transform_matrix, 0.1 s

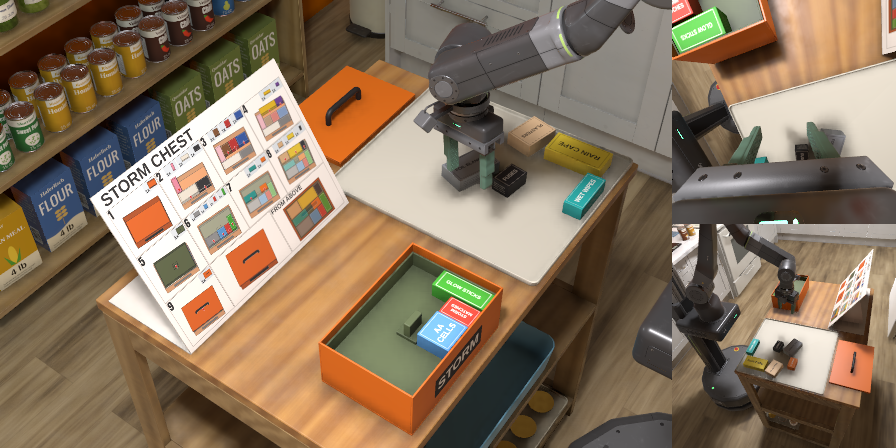R 516 56 150, -10 2 -99, 97 -20 -11, 64. Camera -39 1092 1215, 44 -54 -71, -80 -60 -4
matrix: 0.200 0.974 -0.104 0.516 0.980 -0.199 0.022 0.056 0.001 -0.107 -0.994 0.150; gripper: 0.064

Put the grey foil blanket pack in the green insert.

matrix: 0.251 0.965 -0.070 0.541 0.968 -0.251 0.010 0.009 -0.008 -0.070 -0.997 0.149
